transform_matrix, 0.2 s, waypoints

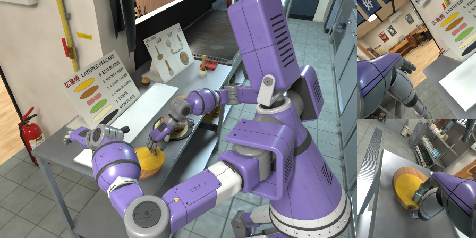R 487 63 26, 8 8 -99, 34 94 10, 17, tips 15 32 125, 21 66 126, 4 63 126, -12 61 122. L 602 336 190, 34 0 -94, -94 0 -34, 96, tips 15 12 123, 21 -106 124, 4 -106 125, -13 -107 122. Base. Camera -31 699 824, 44 -67 -60, -83 -56 2
right matrix: -0.937 0.338 0.083 0.487 0.344 0.935 0.081 0.063 -0.051 0.104 -0.993 0.026; gripper: 0.017; thumb: 0.015 0.032 0.125; index: 0.021 0.066 0.126; middle: 0.004 0.063 0.126; ring: -0.012 0.061 0.122
left matrix: -0.004 -0.940 0.340 0.602 -1.000 0.004 -0.002 0.336 0.000 -0.340 -0.941 0.190; gripper: 0.096; thumb: 0.015 0.012 0.123; index: 0.021 -0.106 0.124; middle: 0.004 -0.106 0.125; ring: -0.013 -0.107 0.122
base: 0.000 0.000 0.000

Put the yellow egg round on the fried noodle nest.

right matrix: -0.939 0.340 0.050 0.488 0.340 0.940 0.000 0.064 -0.047 0.017 -0.999 0.024; gripper: 0.000; thumb: 0.016 0.045 0.121; index: 0.021 0.055 0.123; middle: 0.004 0.059 0.124; ring: -0.012 0.057 0.122
left matrix: -0.005 -0.941 0.339 0.602 -1.000 0.004 -0.002 0.336 0.001 -0.339 -0.941 0.190
